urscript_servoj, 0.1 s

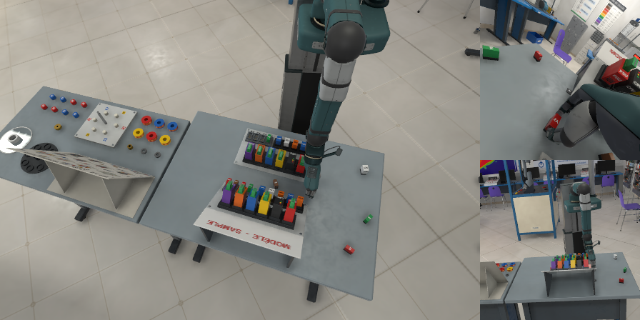R joints 3 76 106 -39 11, 543 -4 29, 3 12 -99, 98 -21 0, 15, tips 16 25 124, 15 66 126, 7 44 67. Torso joints 858. Base. Camera 1026 -186 1044, -51 -10 -86, -11 99 -5
servoj([0.0523, 1.3202, 1.8532, -0.6891, 0.1960])
rq_move(215)
set_thumb([0.016, 0.025, 0.124])
set_index([0.015, 0.066, 0.126])
set_middle([0.007, 0.044, 0.067])
set_torso([0.858])
set_base([0.000, 0.000, 0.0000])

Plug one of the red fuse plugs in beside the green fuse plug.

servoj([0.0413, 1.3164, 1.8442, -0.6692, 0.0347])
rq_move(255)
set_thumb([0.015, 0.031, 0.123])
set_index([0.016, 0.060, 0.124])
set_base([0.000, 0.000, 0.0002])
